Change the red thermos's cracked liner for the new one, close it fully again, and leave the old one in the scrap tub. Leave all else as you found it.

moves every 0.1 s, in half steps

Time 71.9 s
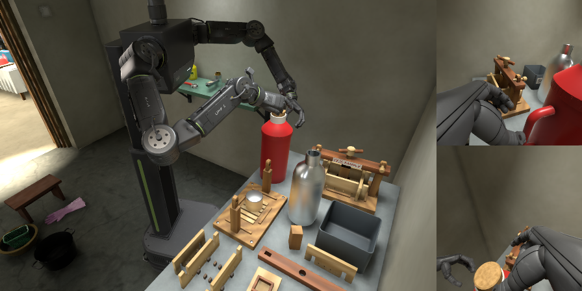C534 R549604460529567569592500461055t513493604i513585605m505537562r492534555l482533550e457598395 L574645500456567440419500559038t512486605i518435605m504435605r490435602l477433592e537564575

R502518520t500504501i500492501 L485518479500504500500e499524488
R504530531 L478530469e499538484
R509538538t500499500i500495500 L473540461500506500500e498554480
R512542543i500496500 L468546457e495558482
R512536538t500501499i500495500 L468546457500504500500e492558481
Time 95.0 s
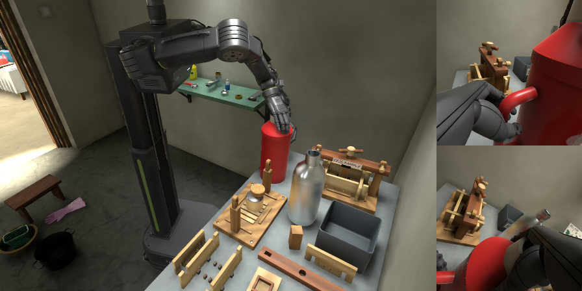C534 R555630471500600499548499412081t517485602i516592603m501595604r488591601l476583588e508543442 L565659487454567442422500562013t513475605i518448605m503449605r489448602l477447592e535580569

R493520497502446499500r501497501
R492520496503446501500
R492520496503446501500e490506458 Lt499496499
R492520496503452501500e491514455
R492520496503460501500e493518461 Lt498494498
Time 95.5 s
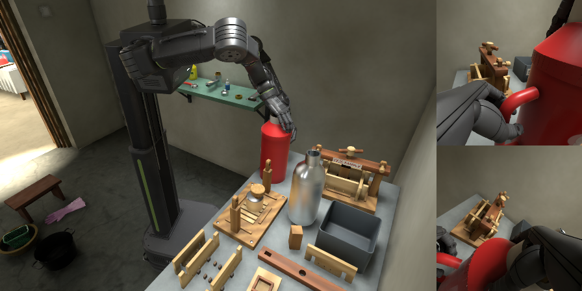C534 R554630472500600499574499432081t525487602i516592603m501595604r488591601l476583588e506542436 L565659487454567442422500562015t514476605i518448605m503449605r489448602l477447592e535580570

R491518494503470501500e493518466
R492518496502474499500e494518470 Lt497494498
R492518496502478499500e495516475 Lt497494498
R494518495502478499500e495518475 Lt496494499
R493518493503478501500e493518473 Lt496494499
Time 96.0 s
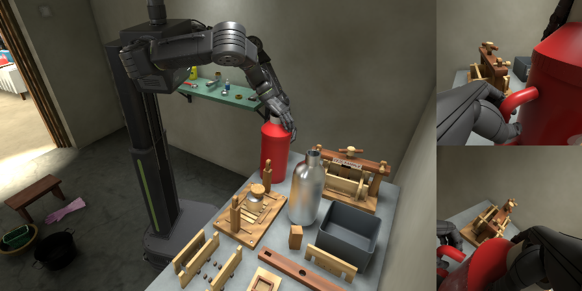C534 R554630472500600499583499444081t525487602i516592603m501595604r488591601l476583588e505543431 L565659487454567442422500562013t514474604i518448605m503449605r489448602l477447592e535580570

R493518493503478501500e493518473 Lt496494499
R493518493503478501500e494516477
R493518493503480501500e494518477
R493518493501480502500e493520476
R493518493501480502500e493520476
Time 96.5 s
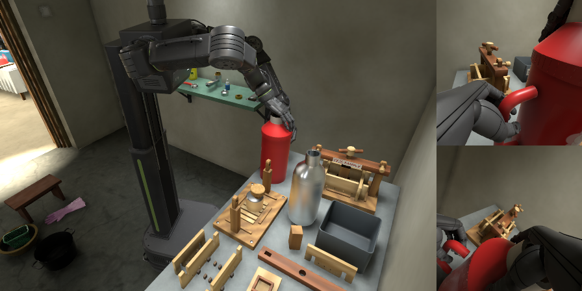C534 R554630472500600499589499454081t524487602i517592603m502595604r489591601l476583588e504545427 L565659487454567442422500562010t512472604i518448605m503449605r489448602l477447592e535580569

R493518493501474502500
R493518493503466501500
R493518493501452502500 Lt498497500
R492516491501436502500e474518445 Lt499498500
R492516491501418502500e466522433 Lt499499500
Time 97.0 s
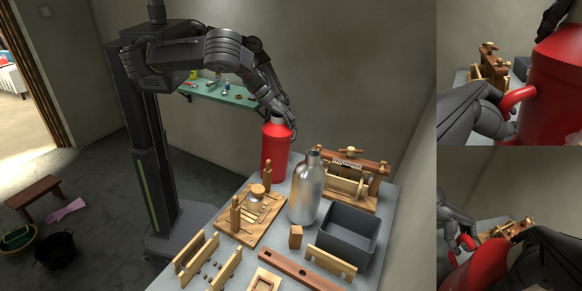C534 R554630472501600499599499483081t522486602i518591603m503595604r489592601l476583588e501545421 L565659487454567442422500562009t511470604i518448605m503449605r489448602l477447592e535580569

R490514490501402502500e461524430
R490514490499390503500e460518435 Lt500500499
R490514490501380504500e469504456 Lt500501500
R493514490501384504500e488470494 Lt501501500
R498512489501402502500e501466512
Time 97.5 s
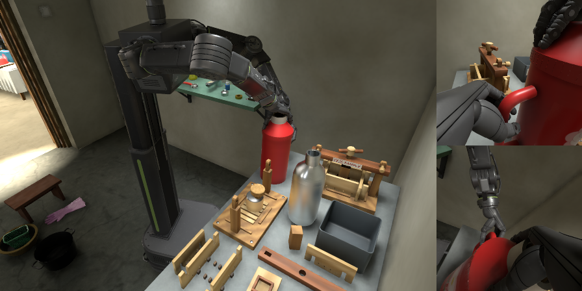C534 R551630472499600499587501550081t521487603i518592603m503596604r489593601l476583588e494546410 L565659487454567442422500562011t511473604i518448605m503449605r489448602l477447592e535580569

R506512491502422499500e502498503
R507512493500436500500e495548482 Lt501499500
R504512495500438500500e486582466
R498512494499422503500e490608471
R495512493499398503500e502614496
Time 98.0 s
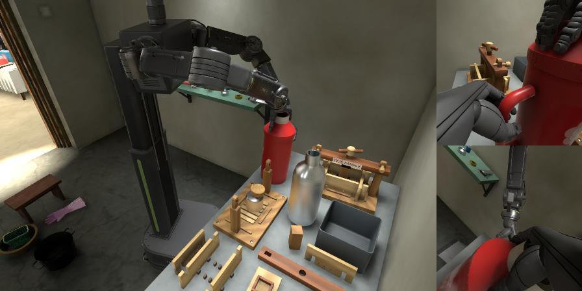C534 R552630471500600499546501589081t521485602i518591604m503594604r489591601l476583588e493552407 L565659487454567442422500562012t512474605i518448605m503449605r489448602l477447592e535580569

R497510495501376502500e522604528
R497510495502364503500e539580560
R498508497502370503500e551554581
R499508498501386502500e553530587
R498508501501416502500e541512574
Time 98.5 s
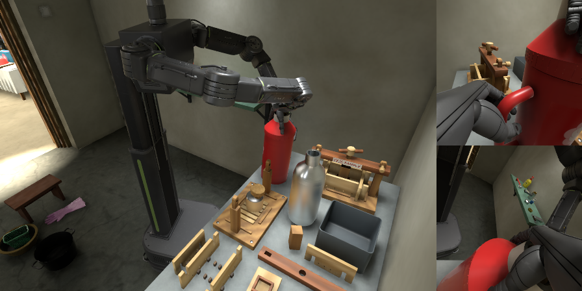C534 R552629469500600500464500593081t520485602i518590604m503594605r489591601l476583588e499566416 L565659487454567442422500562013t512474605i518448605m503449605r489448602l477447592e535580569

Lt501497499
hold
hold
hold
hold
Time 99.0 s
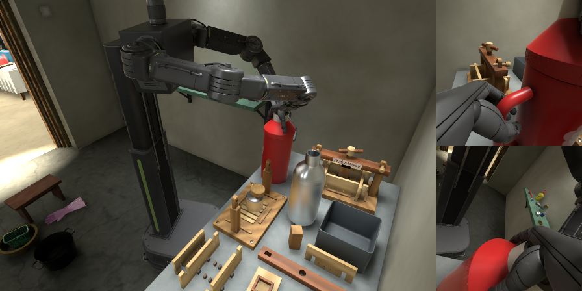C534 R552629469500600500451500587081t520485602i518590604m503594605r489591601l476583588e502566421 L565659487454567442422500562011t513472604i518448605m503449605r489448602l477447592e535580569

R499486503t495509503i500497501m500496501r500498501e506484505
R499462503t499502501i500499500m500499500r500499500e502466499 Lt500499500
R499440503t501500500i500501500m501500500r500501500e503452498
R498430501499502498500t502498499m500501500
R497446499499524498500t500499499i500503499l500502499
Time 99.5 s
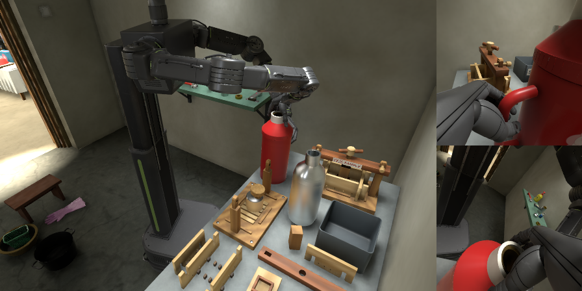C534 R553621470500600499452500588081t520486602i518591604m503593605r489591602l476584588e502560420 L566659487454567442422500562010t513472604i518448605m503449605r489448602l477447592e535580570

R496470498500552500500t496501500i500501500m500498500r501500500l500505497 Lt499501500
R498488497500586500500t494503501i500499500m500497500r500499500
R499496496502610499500i500498501l500503498
R501498497502626499500t497502501e446454433
R499498498503632498500t498509502i500498501m500496501r500496500l500497502
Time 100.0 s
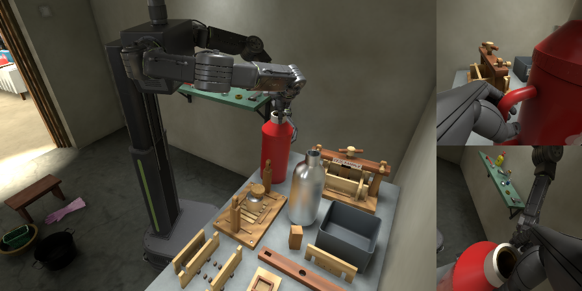C534 R553619469500600498516502599081t514489603i518589604m503591605r489590602l477586587e494554408 L565659487454567442422500562011t512473604i518448605m503449605r489448602l477447592e535580570

R498498501503628498500t498510502i500495501m500494501r500494500l500495502e475386495
R497498507503620498500r500494500l500496502
R498496501503600498500i500495500m500496500r500494500e515332606
R496494498502576499500i500496500m500496500e513374600
R495494496503556501500e504442551
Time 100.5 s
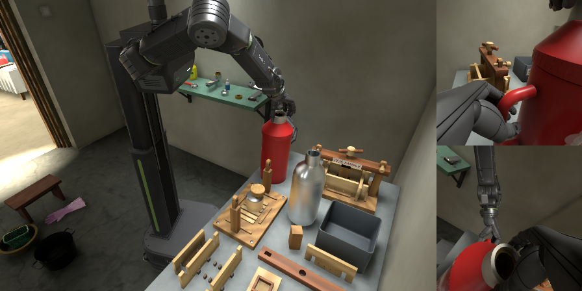C534 R553619469500600499578501563071t512499605i517581605m503583606r489581602l477581589e493526418 L565659487454567442422500562011t512473604i518448605m503449605r489448602l477447592e535580570

R494498499503544501500i500499500m500501500
R496500498502542499500t500507501i500497501m500499500
R499500496501540497500t500500499i500499500m500498500e497554453
R501498497501540497500t500505501i500497501m500498500e499556460
R500498500499560498500t501511500i500493500m500496499e504572463
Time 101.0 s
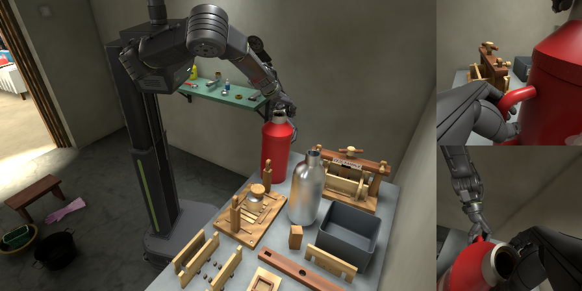C534 R553619469500600500593500538065t512502605i517578606m503581606r489581602l477581589e491531413 L565659486454567442422500562011t512473604i518448605m503449605r489448602l477447592e535580570

R500498500500590500500t500497500i500501500m500499500
R502498499500616500500i500503499e534548525
R502498499501630497500t500491498e549520564
R503498501499634498500t500496499e555500591
R500498500499636498500e554478613
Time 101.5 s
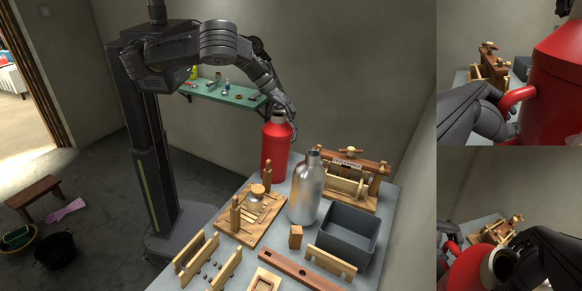C534 R554619468499600501591501458069t512498604i517580605m503580606r489581602l477581589e498539418 L565659487454567442422500562011t512473604i518448605m503449605r489448602l477447592e535580570

R498498501497636499500e548460637
R497498499497636499500t500502500i500499500r500498500l500501500e540458645
R499496498497624499500r500496500l500497501e530476628
R500496500497606499500t501508501i500496501m500498500e521490605
R500496500497574499500t501516501i500492501m500496500r500495500l500495502e513500571
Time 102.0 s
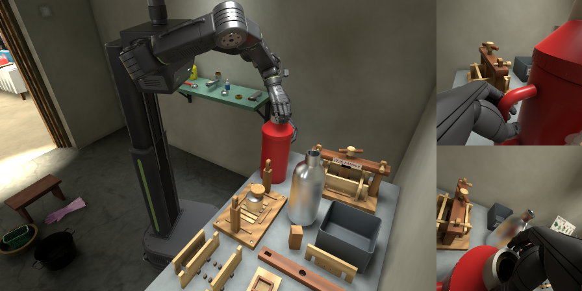C534 R554619468500600500527500404065t512501605i517577606m503579606r489577602l477576591e505533442 L565659487454567442422500562011t512473604i518448605m503449605r489448602l477447592e535580570

R499496498499542498500t501523500i500489501m500494500
Ri500491500
Rt500494499i500505499m500499500r500498500l500499500
Rt501497499i500503499r500497500l500498500
Rt502506499i500498500m500498499
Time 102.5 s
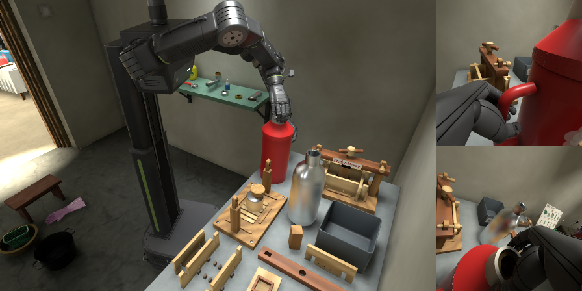C534 R554618468500600500515500401058t512505605i518576606m503576606r489573602l478572592e506533447 L565659487454567442422500562011t512473604i518448605m503449605r489448602l477447592e535580570

Rt502518498i500492500m500495499
Rt502522497i500490500m500494499
Rt501521497i500489499m500491499
Ri500488499m501490499r500496500l499499499
R498500497500482500500t501520497r500495500l499499499
R497502499500456500500l499499499e496498473
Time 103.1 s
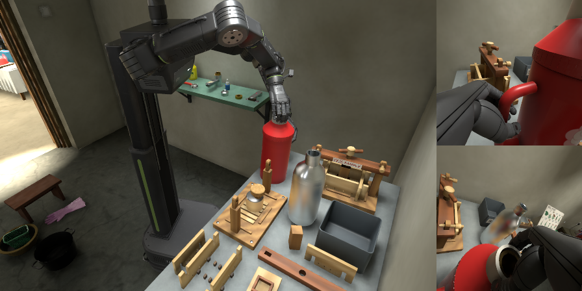C534 R554618468500600500517500401051t513510604i518573605m503574605r489569602l478568594e506533447 L565659487454567442422500562011t512473604i518448605m503449605r489448602l477447592e535580570

R497502499500422500500t501522496m500491499l499501498
R496504501500394500500
R494504499501376502500e473502402
R493502500501368502500e466530370
R494502499500366500500t498522496r501498500 Lt501500500
